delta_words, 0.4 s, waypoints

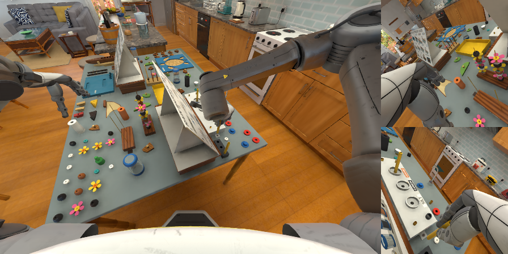R 137 452 403, 5 100 6, 62 -8 78, 2, tips 17 40 134, 26 56 136, 7 60 135, -11 44 65. L -436 317 381, 0 100 0, 0 0 -100, 104, tips 9 10 133, 25 -112 135, 7 -113 135, -11 -113 131. Base. Head 0 50. Camera 599, 0 77 64, 100 0 0

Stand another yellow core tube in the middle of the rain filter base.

R left 22 up 19 away 72 tipaway 6 ccw 16 tipright 3 close 2t501507497i499496499m500496498r500502496 L right 0 tipaway 0 B500500500
